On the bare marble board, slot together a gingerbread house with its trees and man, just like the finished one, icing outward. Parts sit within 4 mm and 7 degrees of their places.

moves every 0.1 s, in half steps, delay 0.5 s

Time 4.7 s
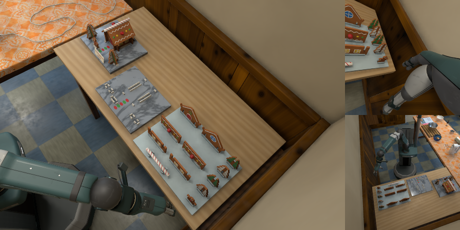C563 R501701267500600500598500481096t515488623i521606624m504606625e385641285

hold
R500498500
R500492500e500492500
R500486500e500484500
R500478500e500476500
R500472500e500470500
R500462500e500462500
R500456500e500458500
R500450500e500456500
R500444500e500456500
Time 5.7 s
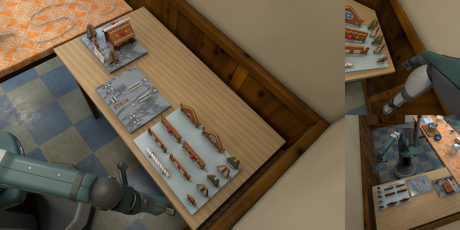C563 R501700267500600500598500481096t515488623i521606624m504606625e385639285

R500450500e500456500
R500456500e500456500
R500460500e500456500
R500456500e500456500
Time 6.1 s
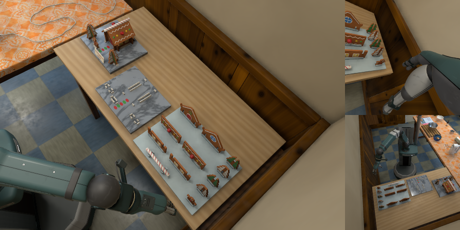C563 R501692267500600500598500481096t515488623i521606624m504606625e385632285

R500456500e500456500
R500456500e500456500
R500454500e500456500
R500456500e500456500
